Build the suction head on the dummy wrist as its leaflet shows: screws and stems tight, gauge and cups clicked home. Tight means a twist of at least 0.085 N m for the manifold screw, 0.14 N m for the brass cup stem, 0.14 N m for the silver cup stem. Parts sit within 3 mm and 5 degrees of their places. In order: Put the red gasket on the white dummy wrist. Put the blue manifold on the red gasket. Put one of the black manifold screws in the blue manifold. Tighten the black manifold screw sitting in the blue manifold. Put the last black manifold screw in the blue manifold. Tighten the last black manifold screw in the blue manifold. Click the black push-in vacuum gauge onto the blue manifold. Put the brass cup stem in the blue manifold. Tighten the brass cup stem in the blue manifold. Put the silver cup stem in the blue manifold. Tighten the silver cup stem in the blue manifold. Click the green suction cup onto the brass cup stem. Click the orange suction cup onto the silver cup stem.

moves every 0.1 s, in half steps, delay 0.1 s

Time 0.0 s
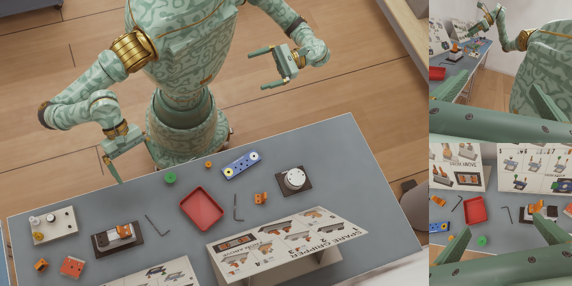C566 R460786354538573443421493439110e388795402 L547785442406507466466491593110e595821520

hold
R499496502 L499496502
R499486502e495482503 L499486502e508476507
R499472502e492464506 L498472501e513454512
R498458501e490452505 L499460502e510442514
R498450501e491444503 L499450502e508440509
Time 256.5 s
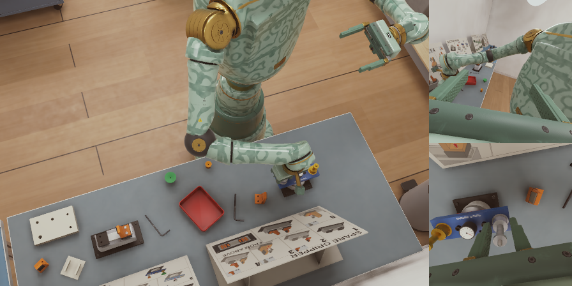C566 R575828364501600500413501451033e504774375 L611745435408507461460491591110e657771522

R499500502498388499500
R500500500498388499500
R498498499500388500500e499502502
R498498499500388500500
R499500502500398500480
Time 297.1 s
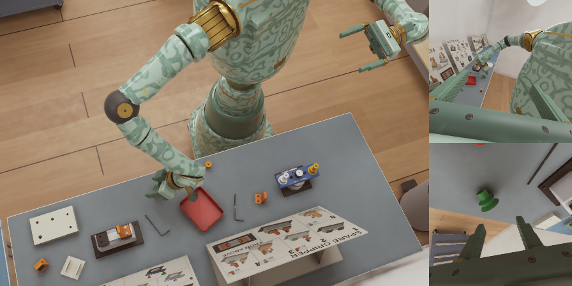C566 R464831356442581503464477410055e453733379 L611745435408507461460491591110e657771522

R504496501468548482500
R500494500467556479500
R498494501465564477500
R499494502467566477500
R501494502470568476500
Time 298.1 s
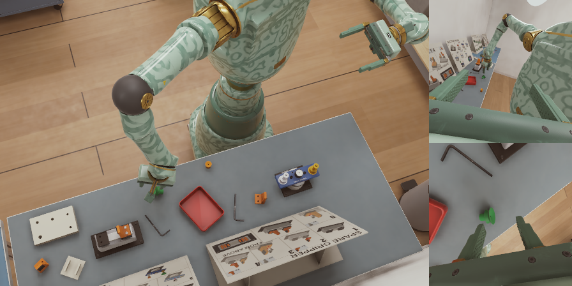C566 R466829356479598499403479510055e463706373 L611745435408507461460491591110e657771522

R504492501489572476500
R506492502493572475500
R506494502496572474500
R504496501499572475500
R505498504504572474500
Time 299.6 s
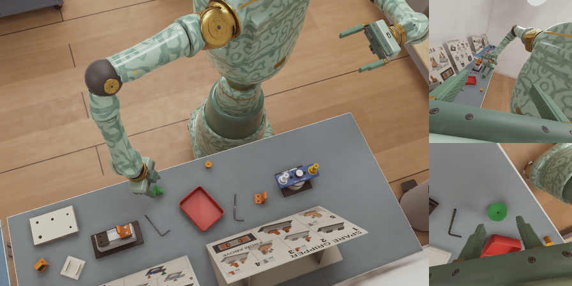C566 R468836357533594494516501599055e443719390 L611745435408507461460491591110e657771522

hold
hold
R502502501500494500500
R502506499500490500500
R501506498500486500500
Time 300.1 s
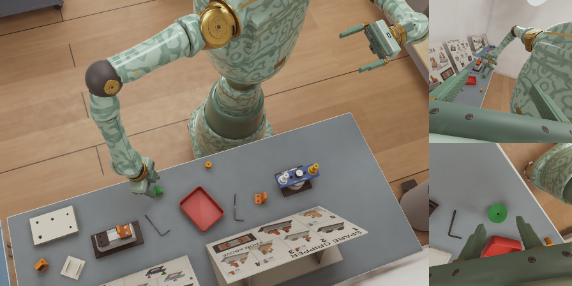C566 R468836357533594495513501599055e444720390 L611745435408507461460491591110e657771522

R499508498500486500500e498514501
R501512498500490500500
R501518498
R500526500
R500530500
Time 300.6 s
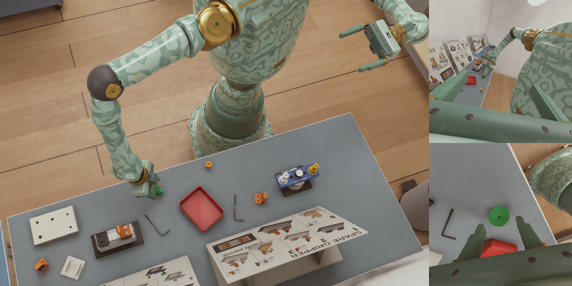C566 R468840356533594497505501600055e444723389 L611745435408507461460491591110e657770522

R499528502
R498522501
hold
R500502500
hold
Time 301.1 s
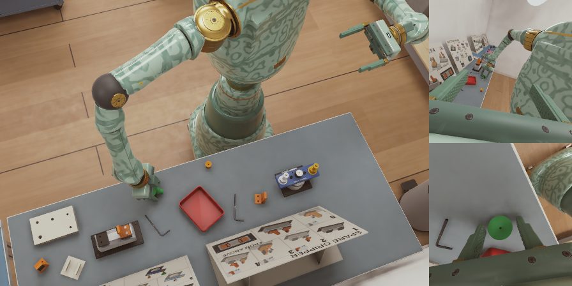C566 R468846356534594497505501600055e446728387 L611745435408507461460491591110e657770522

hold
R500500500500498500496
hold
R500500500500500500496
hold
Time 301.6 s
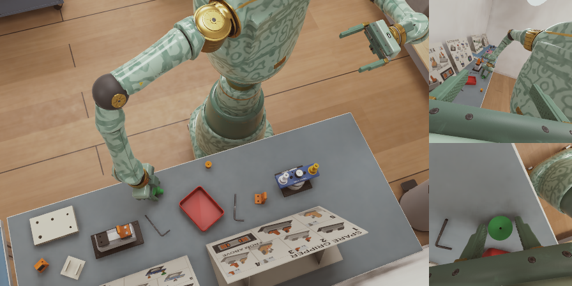C566 R468846356533594498505501600047e446728387 L611745435408507461460491591110e657770522

R499498502500500500496
hold
R500500500500500500496
R500500500
R500500500500500500496
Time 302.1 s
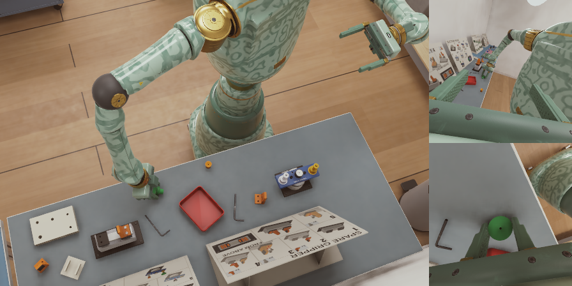C566 R468846357533594498505501600039e446728387 L611745435408507461460491591110e657770522

hold
R500498500498500499496
hold
R500500500500500500496
hold
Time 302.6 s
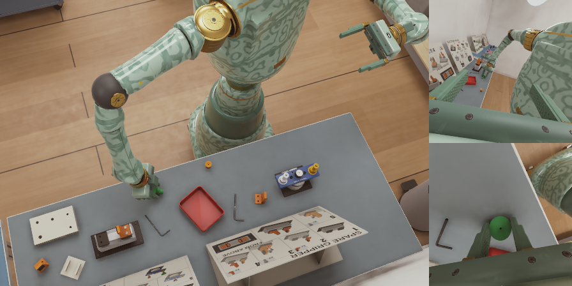C566 R468846356534594497505501600034e446728387 L611745435408507461460491591110e657770522

R500500500500500500496
R499498502500500500506
R499498502500500500506
R500500500500500500506
R500500500500500500506
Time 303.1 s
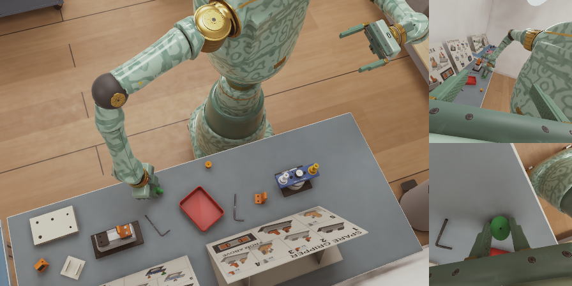C566 R468846357534594497505501600031e446728387 L611745435408507461460491591110e657770522

R500498500
R499486502500500500506
R502470501500502500500
R514458494502508499500
R533454487507514496506
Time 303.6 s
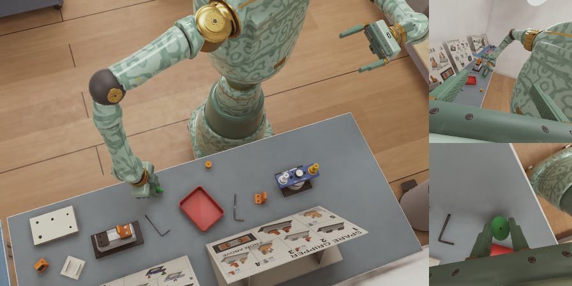C566 R468842356533594497506501600029e444726389 L611745435408507461460491591110e657770522

R558452480514524496500
R582452473518534495500
R595456470521540494500
R601458472521542492500
R602462475523544492500
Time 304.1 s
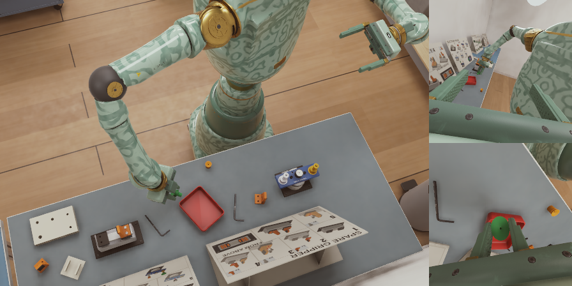C566 R488829350537593501533486593029e446720387 L611745435408507461460491591110e657770522

R601464477525546493500
R605464480527548494500
R605466484529548494500
R604466488529548494500
R605466490531550495500
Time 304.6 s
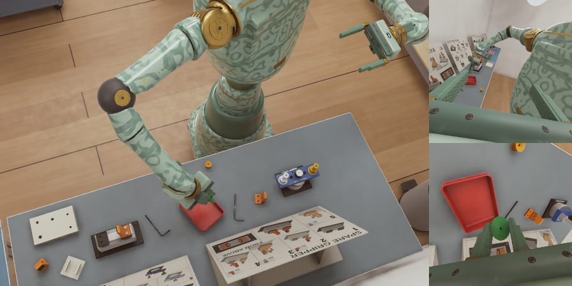C566 R518819344545589506568461562029e452725380 L611745435408507461460491591110e657770522

R606468497533550495500
R606470501535550496500
R607470506537552497500
R607470512537552497500
R605470518539552497500
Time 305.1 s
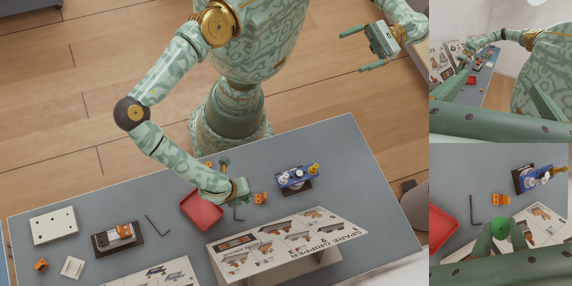C566 R547811345552584512584446509029e462734372 L611745435408507461460491591110e657770522

R604472523540552498500
R604474530542550500500
R602476535544550501500
R600478543546550501500e556514475
R598482549546550501500
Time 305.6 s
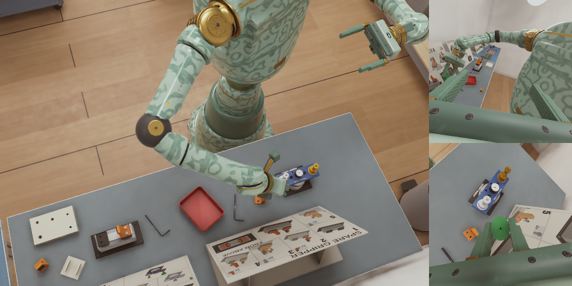C566 R574804354560578519574455451029e477740365 L611745435408507461460491591110e657771522

R594484556545550503500
R590490561547548504500
R586498562545544503500
R576508561543540505500
R558520551534532504500
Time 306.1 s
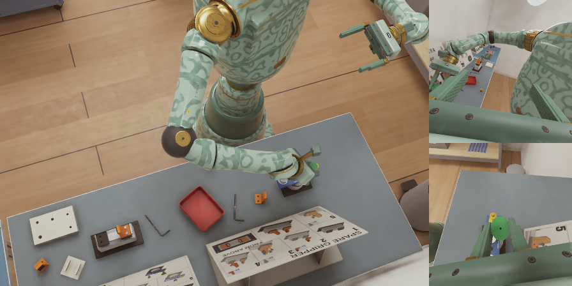C566 R596803368565572524549484414029e490744362 L611745435408507461460491591110e657771522

R539528537524522503500
R521528521515512500500
R508524509506506500500
R501514502
R498504501500500500506
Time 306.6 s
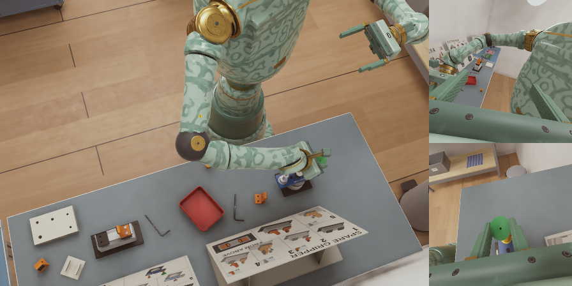C566 R604809375568569526536500407031e499749362 L611745435408507461460491591110e657771522

R498500501498500499506
R498498499498500499506
R500498500500500500506
hold
R499500502500500500506
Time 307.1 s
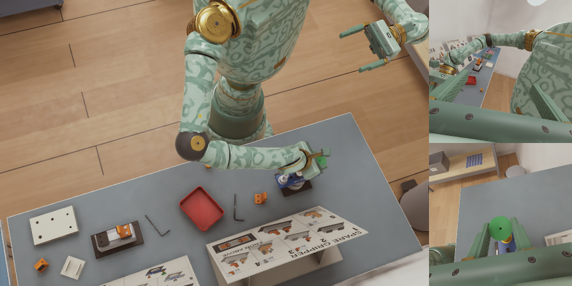C566 R604809375568569526536499407037e498749362 L611745435408507461460491591110e657771522

hold
R498500499500500500506
hold
hold
hold
R499500502498500501490
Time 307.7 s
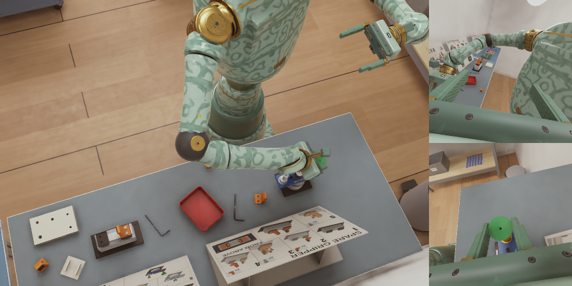C566 R604810374568569526536499407038e498749362 L611745435408507461460491591110e657771522

R499504502496500501500
R500508500
R500510500
R500510500
R499510502
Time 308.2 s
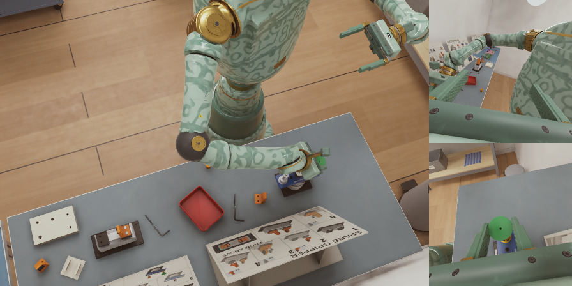C566 R604811374568570524536497407038e499750362 L611745435408507461460491591110e657771522

R499510502
R500510500
R500506500
hold
hold
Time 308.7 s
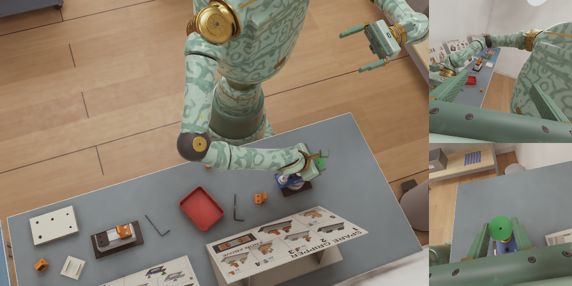C566 R604814374568570524536497407038e499751362 L611745435408507461460491591110e657771522

R499500502
R500504500
R498508499
R498512501
R498516501499500502500
R498520501
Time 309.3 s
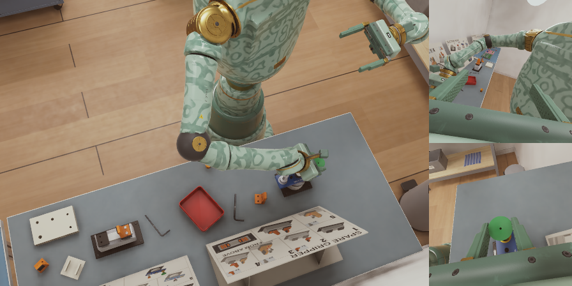C566 R604814374568569524536497407038e499752362 L611745435408507461460491591110e657771522

R498526501
R498530501
R499534502
R501502498499500502500
R500502500
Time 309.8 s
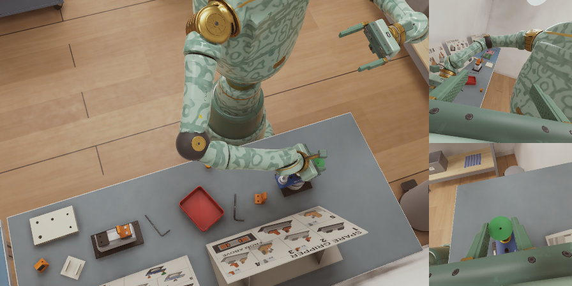C566 R604814374569568524536497407038e499752363 L611745436408507461460491591110e657771522

hold
R500502500499500502500
hold
hold
R499498502499500504500
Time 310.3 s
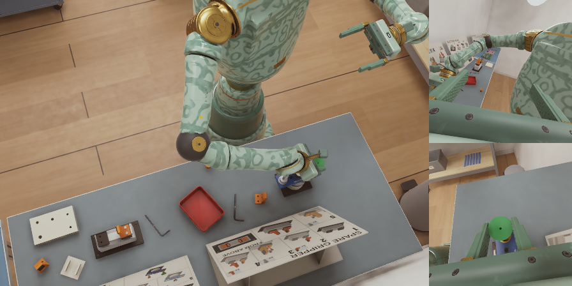C566 R604814374569569524536497407038e499752362 L611745435408507461460491591110e657771522

R499496502
R499496502501500502500
hold
hold
hold
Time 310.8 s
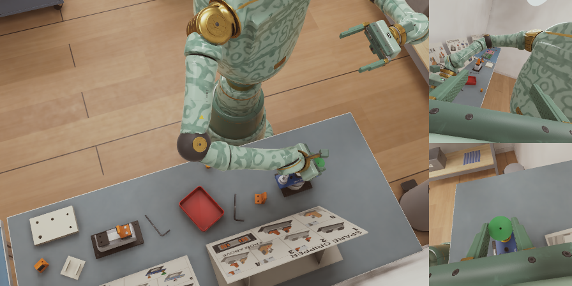C566 R604814374567570524536497407038e499751362 L611745435408507461460491591110e657771522

R499498502500500500500
hold
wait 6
R499498502500500500515
hold
hold
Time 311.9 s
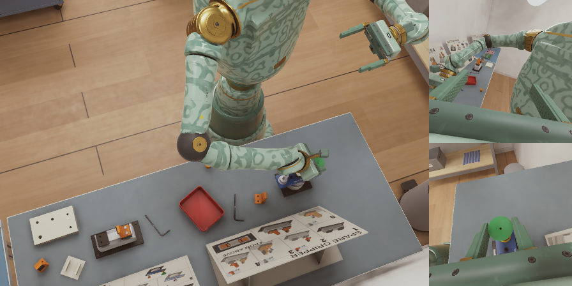C566 R604814375568570524536497407053e499751362 L611745435408507461460491591110e657771522

hold
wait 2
R500472500
R498446499
R489448501491492501500
R478468504482482505500
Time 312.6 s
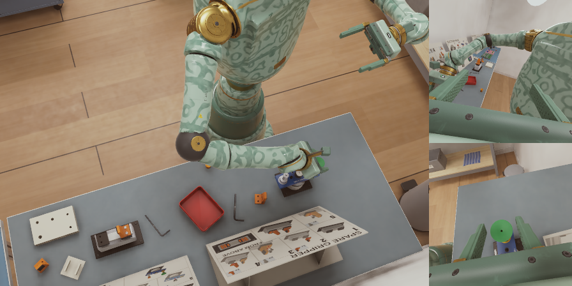C566 R604809374568570523536497407053e498749361 L611745435408507461460491591110e657771522

R465488506469470507500
R453506504460458509500
R444518506455450509500
R439524507455448511500
R437528508456446514500
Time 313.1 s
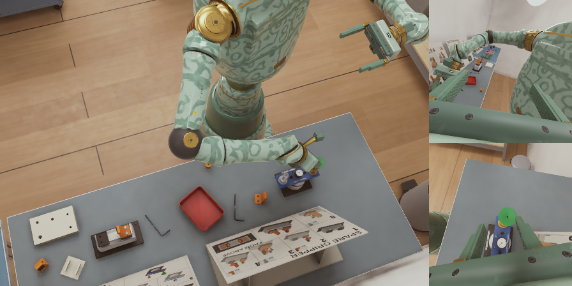C566 R594807376556580519563474427053e494743361 L611745435408507461460491591110e657771522

R438528506457442516485
R436528505461440517500
R434528505465440519500
R432528504467438519500
R432526504471438520500
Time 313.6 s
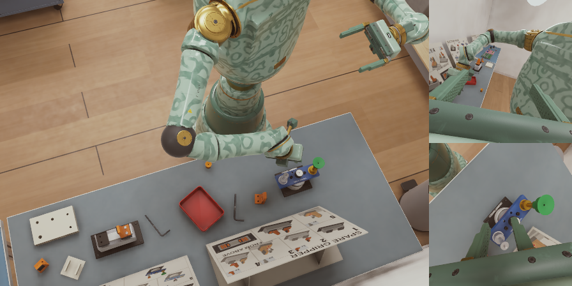C566 R577814377536593510592467482038e489741361 L611745435408507461460491591110e657771522

R431524506475436522500
R431524506477436522500
R430524504480436523500e494492500
R430522504482434526500
R430520504485434527500
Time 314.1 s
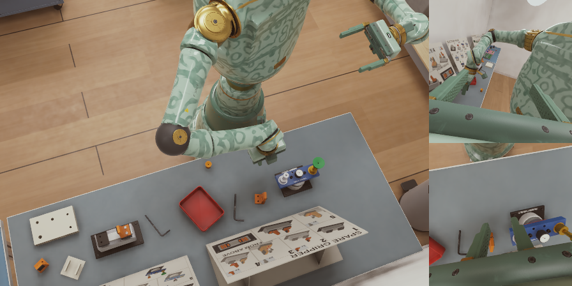C566 R558821378513599502589487544038e486740362 L611745435408507461460491591110e657771522

R429520506489436528500
R427518505491436529500
R427516505495434530500
R429516506498434533500
R432516504500436534500
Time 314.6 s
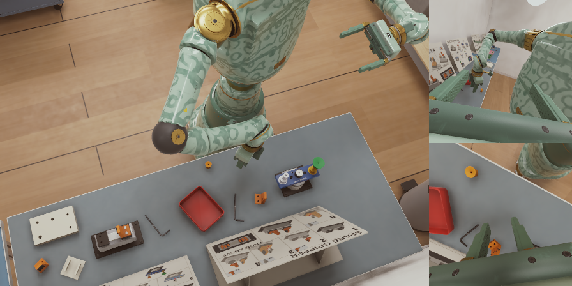C566 R539826379490599492547512588038e484740362 L611745435408507461460491591110e657771522

R431516506504438535500
R431516506508438536500
R435518507510440535500
R439520507511446533500
R448524505510454528500e518510497
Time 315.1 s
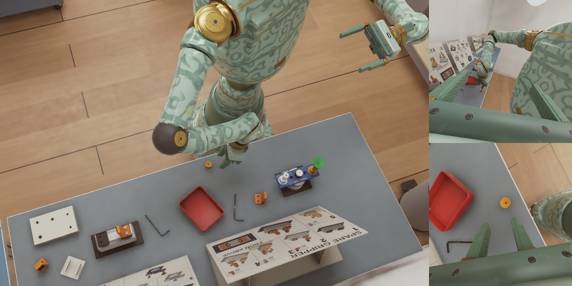C566 R521831381466593483486512598038e484743363 L611745435408507461460491591110e657771522

R459526504509464524500e520514498
R476526503507478517500
R487522502503490509500
R496512501
hold
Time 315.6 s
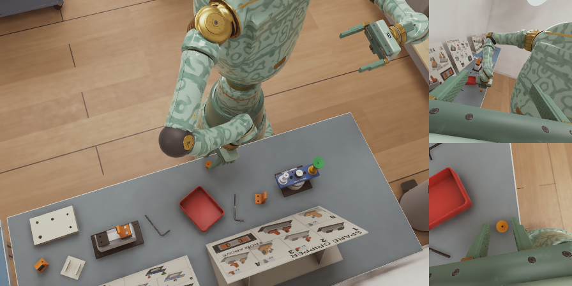C566 R512838381455587479457500590038e488747363 L611745435408507461460491591110e657771522

hold
R500510500
R500522500
R500528500
R500528500499500498500
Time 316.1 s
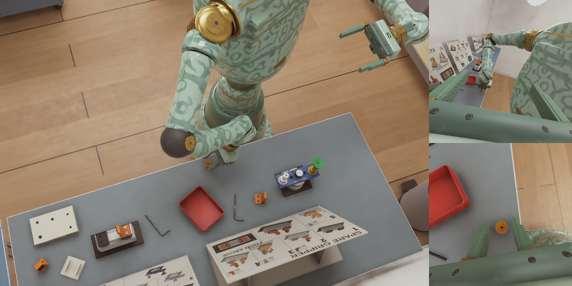C566 R511841381455586479457500590038e489748363 L611745435408507461460491591110e657771522

R500522500
R500514500
R499508502
R499502502
hold
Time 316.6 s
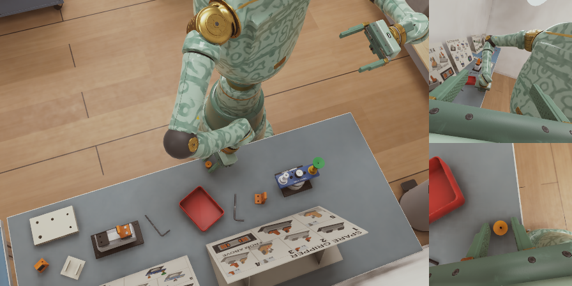C566 R511846381455587478457501590038e491751364 L611745435408507461460491591110e657771522

R500498500500500500477
hold
hold
hold
hold
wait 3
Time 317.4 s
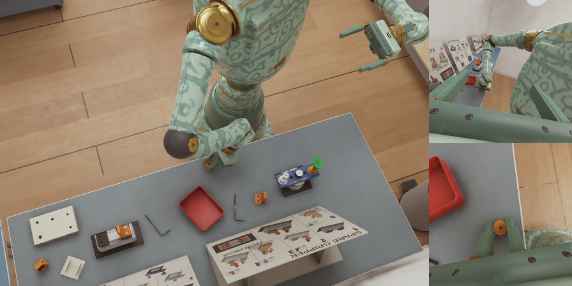C566 R512846381455587478457501590021e491751364 L611745435408507461460491591110e657771522

hold
hold
R500490500500500500497
R502480501500498500500
R507466498502494499500
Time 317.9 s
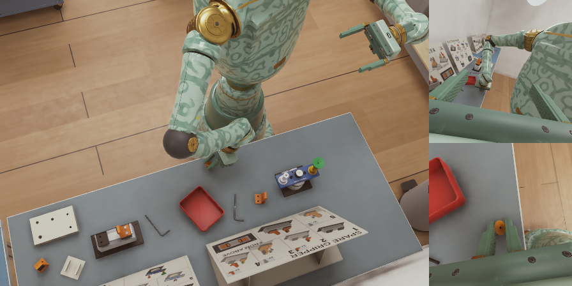C566 R512845381455587478457501590017e490751364 L611745435408507461460491591110e657771522

R516456495503488497500
R540444485506472495500
R563436478509456492500
R579436474511444493500
R588440473509438492500
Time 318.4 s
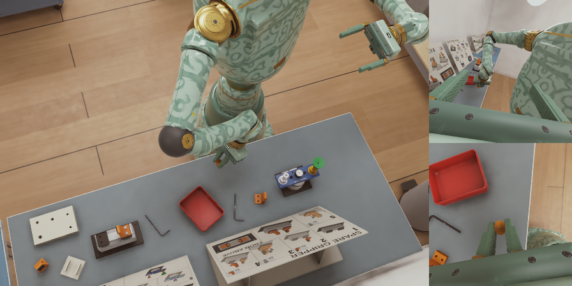C566 R522831378466590473436499577017e488744362 L611745435408507461460491591110e657771522

R590446471506436494500
R592450472502436492500
R592452474500434494500
R591454476497434495500
R593456476493436496500e532478491
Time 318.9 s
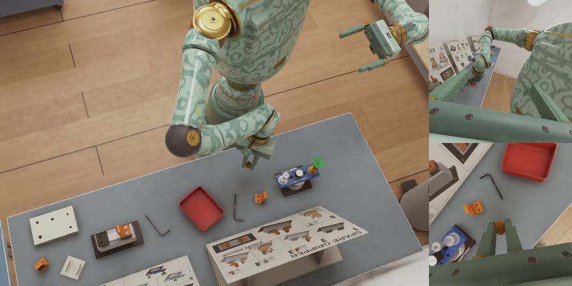C566 R546817370491593463404501526017e493738360 L611745435408507461460491591110e657771522

R593458476490436497500
R590464479488438498500
R583472482488444498500
R569488486488452498500
R554502489488462498500
